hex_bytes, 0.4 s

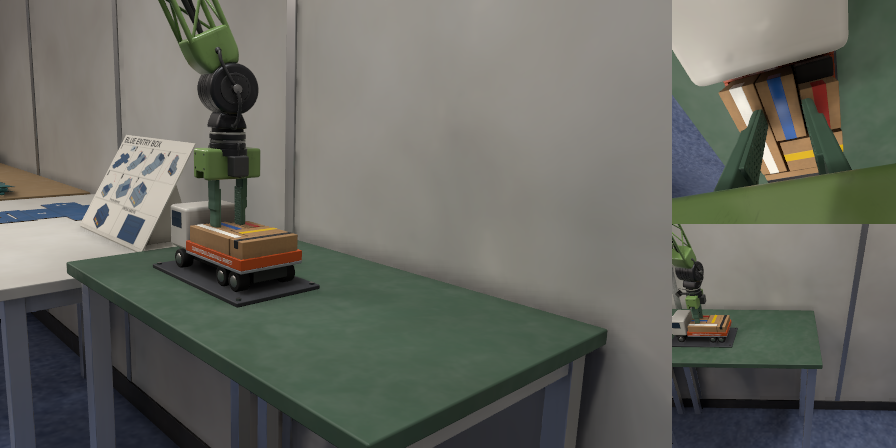R -191 216 1083, -1 100 0, 75 0 66, 40. Base. Camera 313, 0 19 98, 100 -3 0

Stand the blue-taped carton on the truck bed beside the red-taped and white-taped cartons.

8018026CA8008008003BE800800800
